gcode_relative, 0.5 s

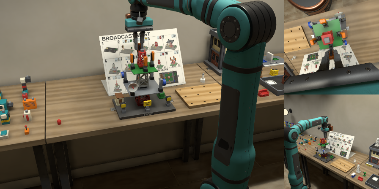R 606 197 275, -1 1 -100, -8 100 1, 15. Camera -605 434 707, 86 -18 -48, -20 -98 0

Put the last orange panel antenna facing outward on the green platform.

G91 G1 X-0.8 Y-0.8 Z-3.4 A0.0 B0.0 C0.0 S7.0
